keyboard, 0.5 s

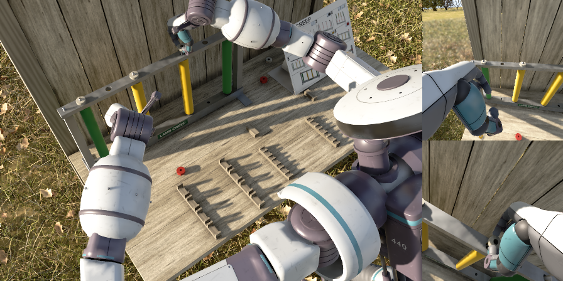R -139 928 1123, 0 100 0, -58 0 82, 12, tips 24 35 133, 26 79 135, 9 56 79. L -248 892 738, 23 88 40, 86 0 -50, 22, tips 24 -28 134, 25 -87 135, 9 -54 93. Base. Camera 1326, -3 80 60, 100 4 0

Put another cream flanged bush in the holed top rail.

R> f11 x12
